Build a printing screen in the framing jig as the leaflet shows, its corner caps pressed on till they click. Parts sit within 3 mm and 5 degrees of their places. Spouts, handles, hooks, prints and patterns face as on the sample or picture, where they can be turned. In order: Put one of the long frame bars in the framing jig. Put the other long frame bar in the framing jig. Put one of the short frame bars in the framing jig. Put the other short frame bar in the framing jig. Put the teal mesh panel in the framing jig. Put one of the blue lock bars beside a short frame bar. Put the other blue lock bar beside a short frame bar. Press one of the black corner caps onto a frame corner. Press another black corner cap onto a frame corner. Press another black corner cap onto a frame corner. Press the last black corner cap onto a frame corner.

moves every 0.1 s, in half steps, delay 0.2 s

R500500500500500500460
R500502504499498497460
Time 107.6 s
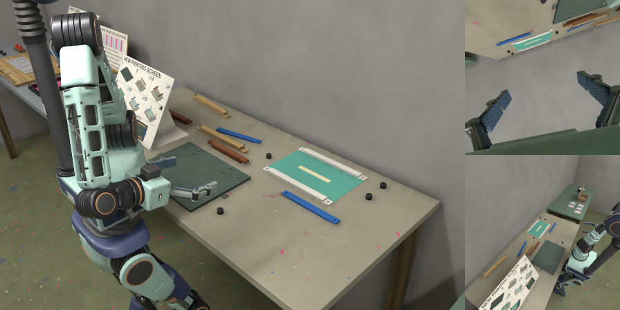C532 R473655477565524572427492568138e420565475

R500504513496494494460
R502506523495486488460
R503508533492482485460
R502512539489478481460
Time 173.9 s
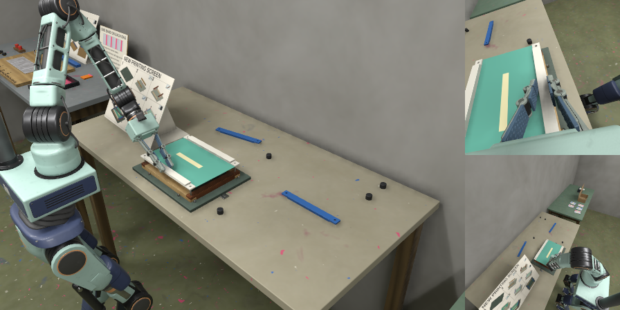C532 R437701562551566445426501432023e367574589

R500500500
R498502499
R496504498503500499500
R498506499
R500508500
R500510500
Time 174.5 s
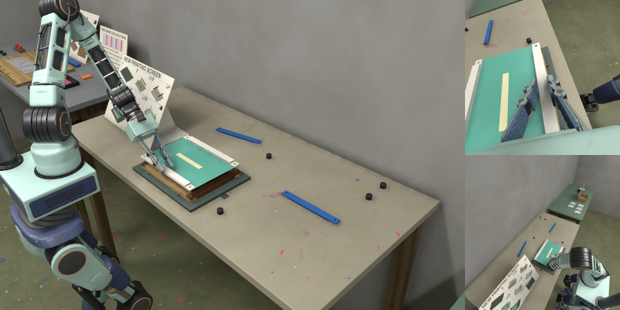C532 R437702562551566446426501432023e367575589

R500510500500500500500
R500508500
R500508500
R500510500
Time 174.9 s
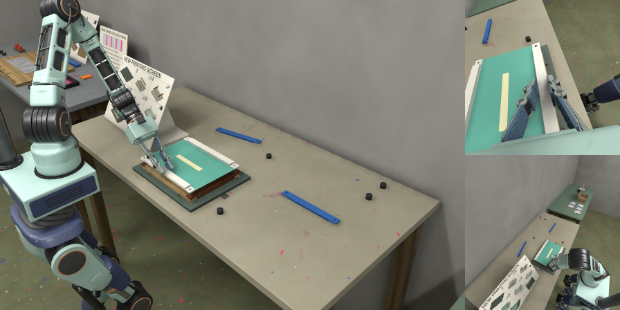C532 R437704562551566445426501432023e367577591

R500510500e496510512
R500508500e494510511
R500508500e497510510
R500510500e500510509
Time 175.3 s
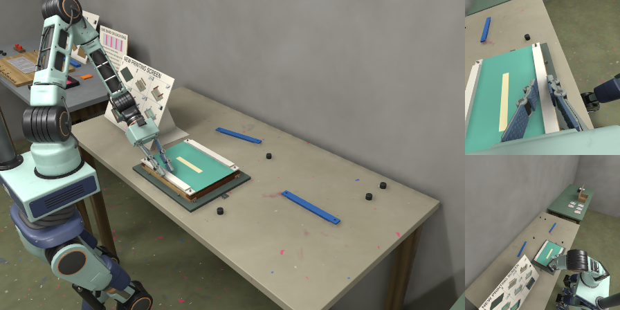C532 R437706562551566445426501432023e367579594

R500508500e498510508
R500504500
hold
hold
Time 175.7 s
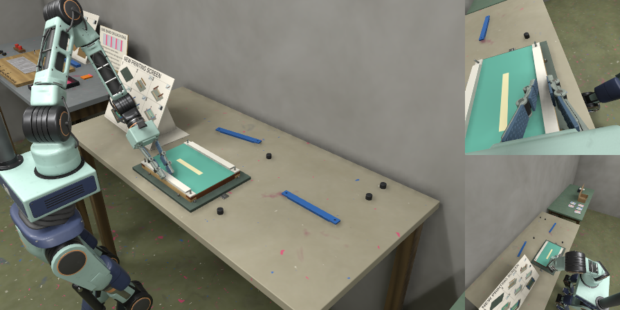C532 R437708562551566445426501432023e367580595

R500500500
hold
hold
hold
R500500500500500500523
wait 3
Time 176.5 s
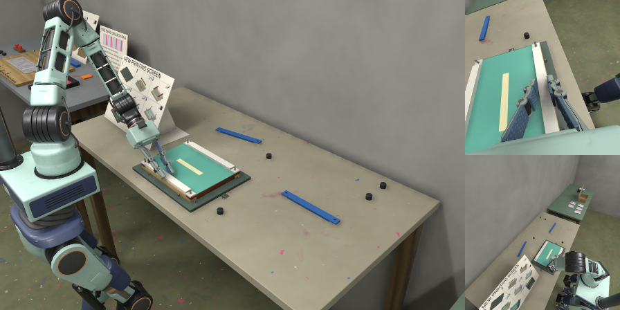C532 R437708562551566445426501432028e367580595

hold
hold
R500494500
R500480500
R506464497
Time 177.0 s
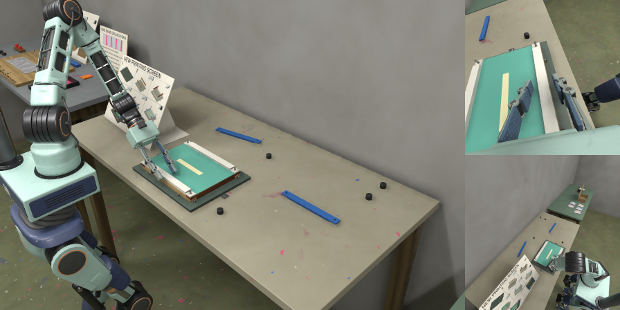C532 R437708562551566445426501432046e367580595

R523452487
R543452473
R567468458502500501500
R581484447501500503504e540496487
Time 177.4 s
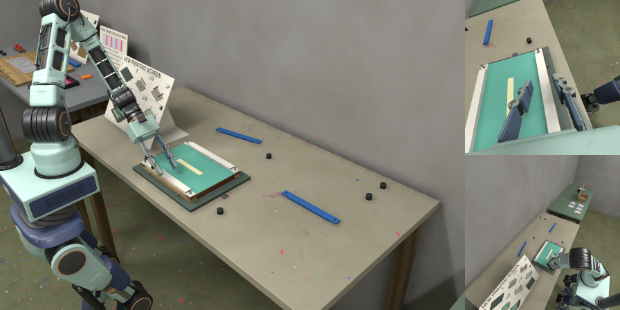C532 R440699560551566446426501432046e369572586

R587496446503500504500e546508502
R588504448e554516505
R590508448502498501500e560520506
R595508452504498502500e564522502
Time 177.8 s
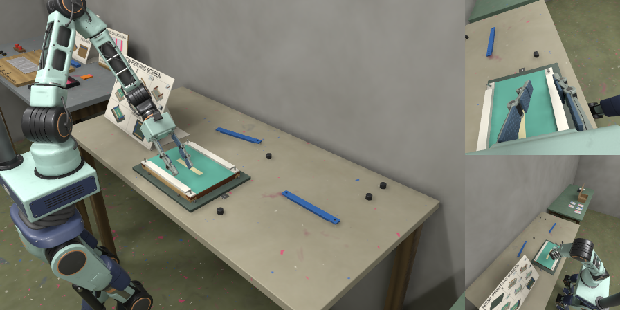C532 R457696549549568446426500433050e380573584

R594506458e567522496
R597508465504500502500e572522488
R600508468
R600506473504498502500
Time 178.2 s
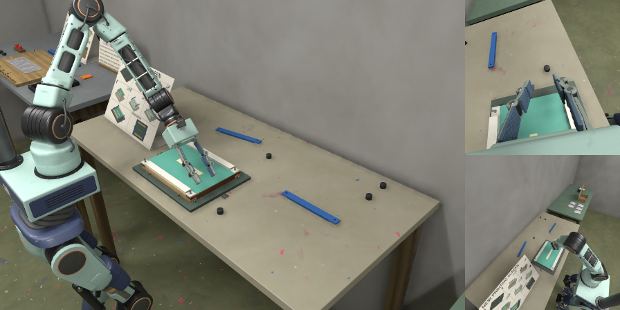C532 R477698538548570447426500432050e395577582

R600506477504498502500
R602506481504498502500
R604508486504498502500
R604506491
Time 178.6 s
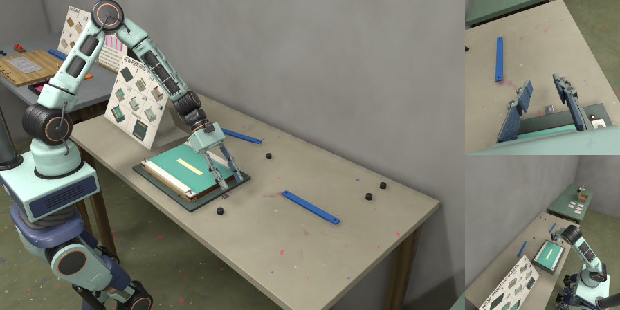C532 R499699532546572449426500432050e412582573

R603506493504498500500
R602506494504498502500e562542458
R603506493504498502500e562550458
R601508496504498502500e559556456
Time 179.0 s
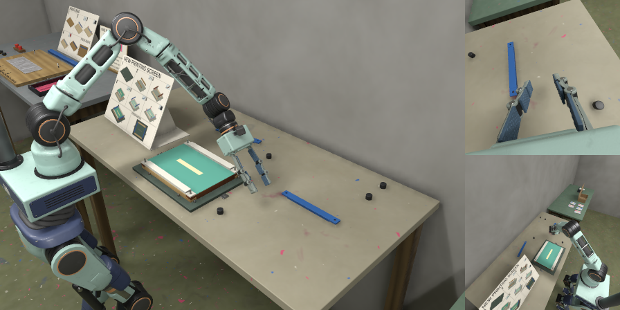C532 R522700529545574451427500432050e427590563

R593506494e552558461
R583504496503498499500e546558468
R566506498e535552475
R552512500e529550483
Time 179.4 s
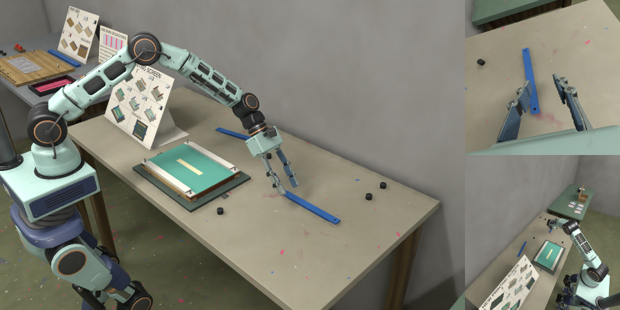C532 R543702527544576452427499432050e439603554

R534522500501500498500e520542492
R519524498e514530498
hold
R502502501
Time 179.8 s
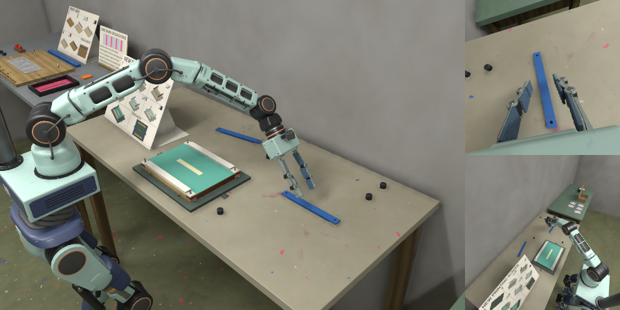C532 R553705527544576453427500432050e444612551

hold
hold
R505512496500498500500
R509524491
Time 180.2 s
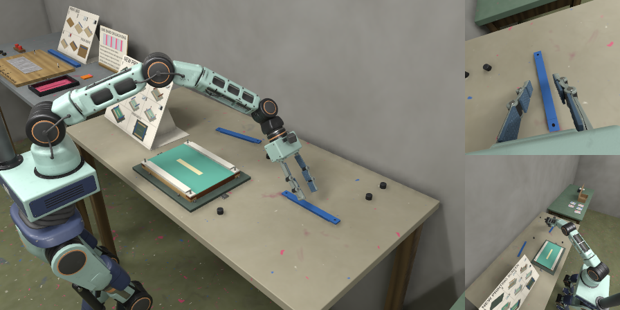C532 R553706527544576453427500432050e444612552

R513534489
R510536489
R506530492
R505520496
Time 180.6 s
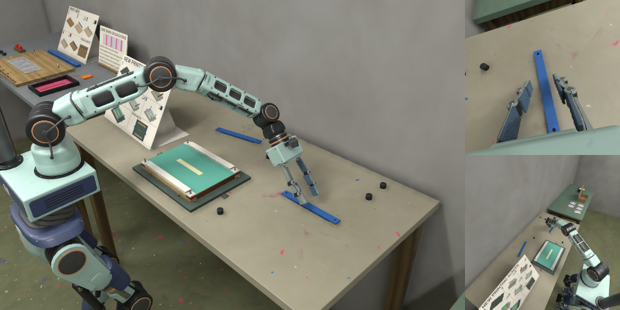C532 R555711525544576453427500431050e447618550

R503512499
R500510500
R500506500
hold
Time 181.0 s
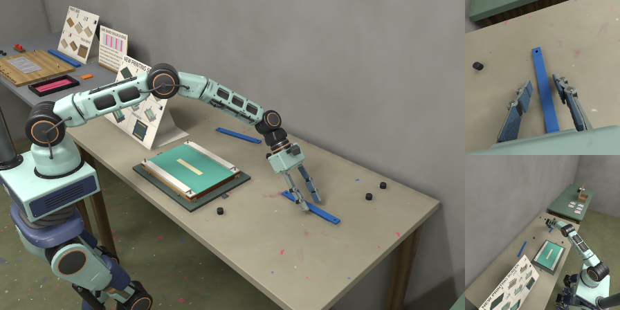C532 R556716524544576453427500431050e447621550

hold
R500500500500500500460
R500500500500500500460
R500500500500500500460
R500500500500500500460
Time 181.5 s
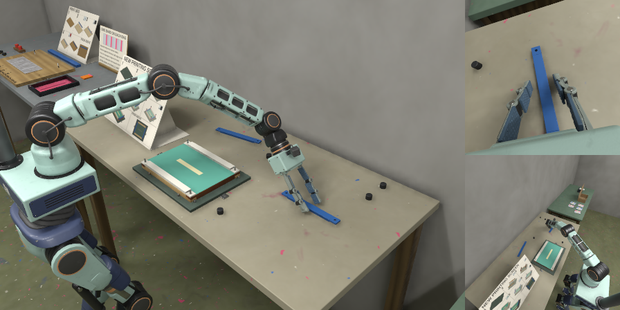C532 R556716524545576453427500431048e447621550

R500500500500500500467
hold
hold
hold
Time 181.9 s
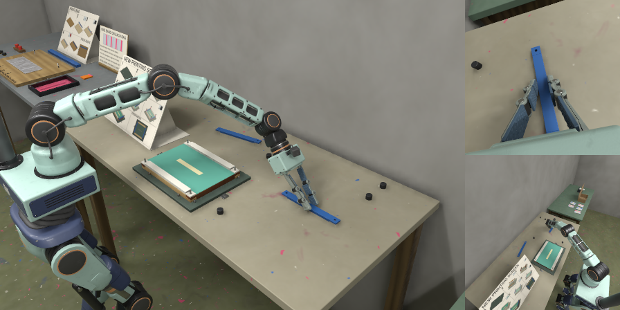C532 R556716524545576453427500431023e447621550

hold
hold
R500486500
R499472502
R488454505500498500500
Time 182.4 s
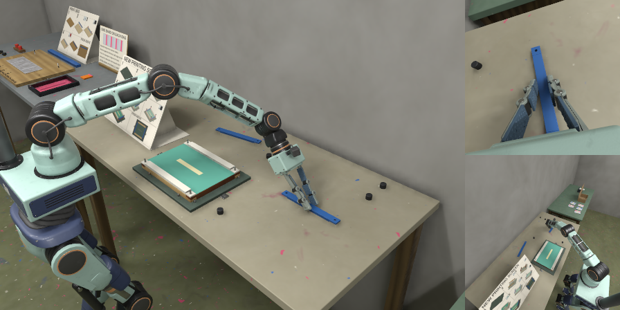C532 R556716524545576453427500431023e447620550

R476446508500494500500e475434509
R457448514500482500500e461412514
R442464520499472502500e451404513
R438478520499466502500
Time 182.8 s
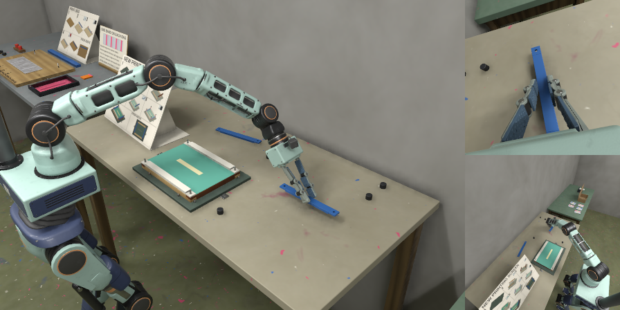C532 R552706525547576455430501428023e442606551

R441486519499464502500
R443492518499464502500
R443492518499466502500
R443494518499466502500
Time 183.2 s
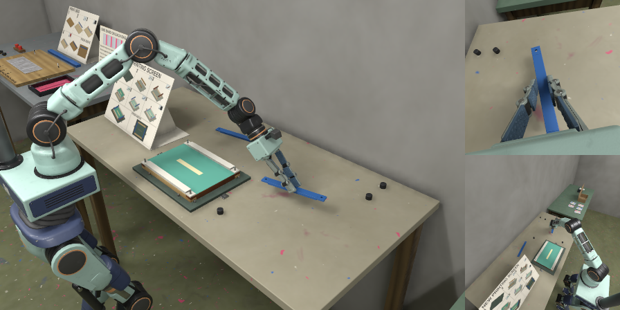C532 R539701530557576468452500412023e431590554

R442496520499464502500
R442496522501464503500e461484550
R440496521501466503500e464488540
R443496518500466500500e471488526
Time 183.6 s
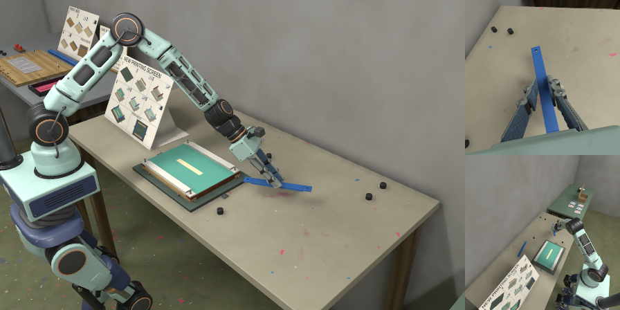C532 R527700534563576485477499403023e422584564

R445496519500464500500
R445494519500464500500
R442494520500466500500
R442496520500466500500
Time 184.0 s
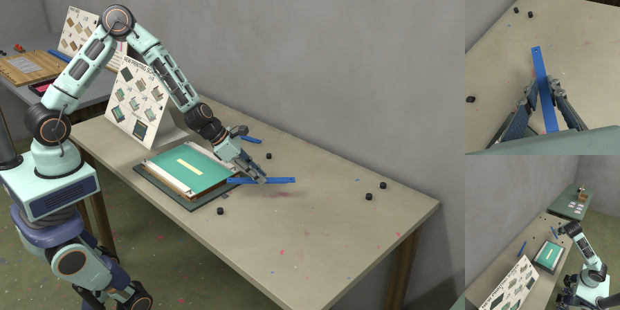C532 R515698538565576502504500400023e416581567

R445496519499464502500
R442496520499462502500
R442494520500464500500
R443494518500464500500
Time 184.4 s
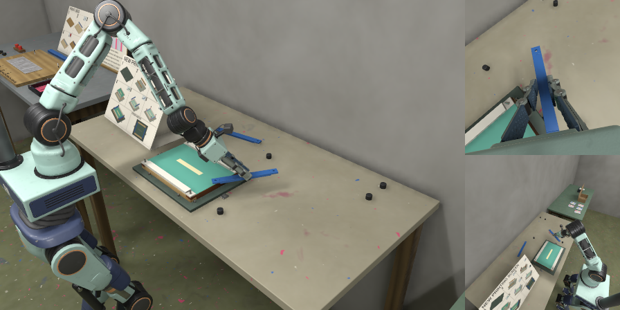C532 R502697543562576519530499405023e413577565

R443496518501464503500
R446496517501468503500
R449500516500470500500
R451504515500476500500
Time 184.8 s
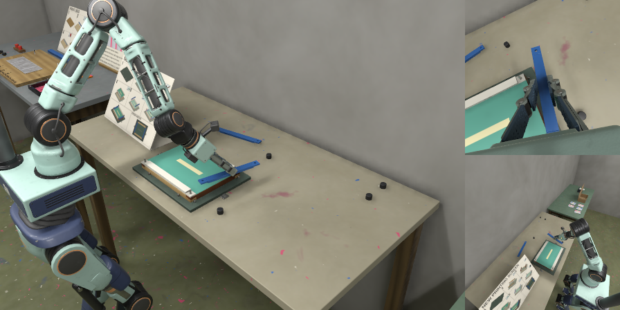C532 R489696547554576534554499416023e411574561

R457512514500482500500
R469522511
R486532506500496500500
R497526501
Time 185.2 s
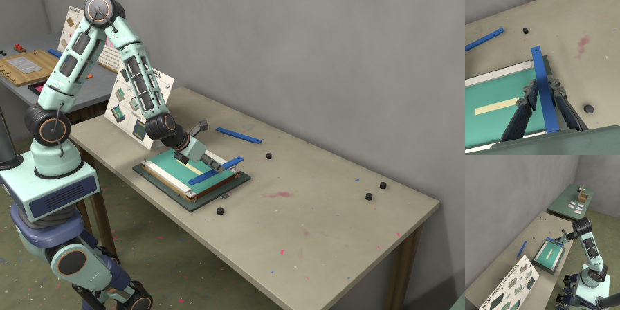C532 R479698550549576543567498426023e411574560

R501514498
R500504500
hold
hold
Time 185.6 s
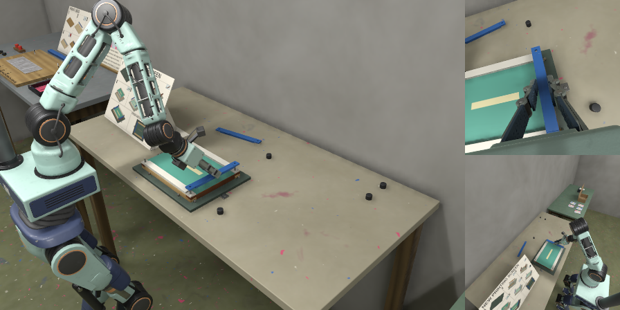C532 R479702550548576543568499427023e415576561

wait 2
R500502500501500503500
R499506502
R500508500
R500508500
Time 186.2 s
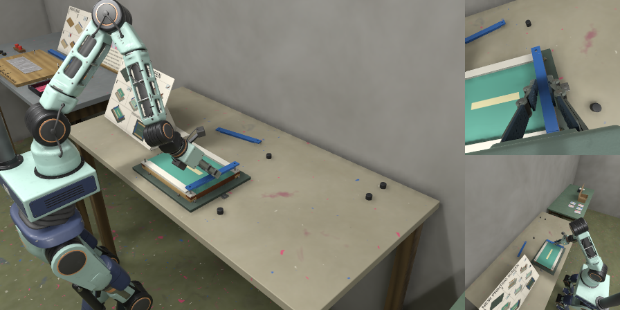C532 R479703550547577543568500427023e415577561

R500510500
R500510500501500498500
R500508500504500497500
R501508498504500497500
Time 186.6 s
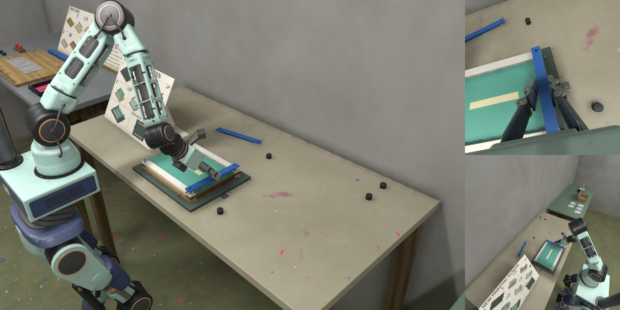C532 R478705551547577543568500427023e417579561

R500510500
R500508500501500498500
R498504499
hold
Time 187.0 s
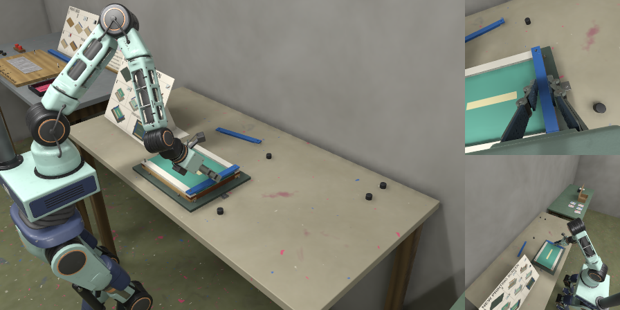C532 R479707551549575545568500427023e420581561

R498502499499500502500
R499502497496500503500
R501502498496500503500
R500504500498500504500
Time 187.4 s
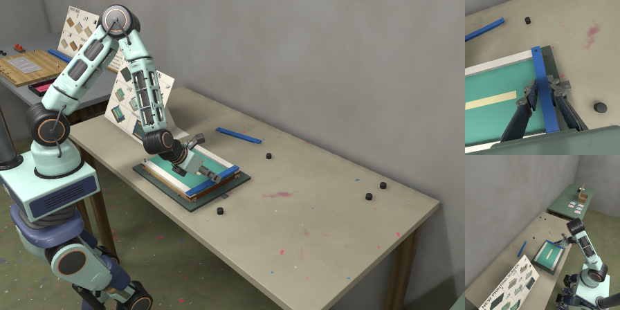C532 R478707550548575545568500427023e420581561

R500504500499500502500
hold
hold
R500502500500500500510
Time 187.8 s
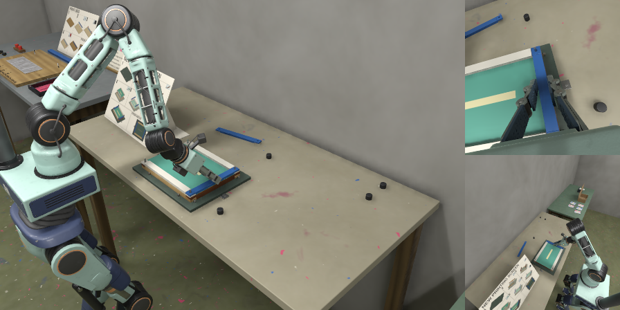C532 R478708550547577544568500427023e420581562

R500502500500500500509
hold
hold
R501492503
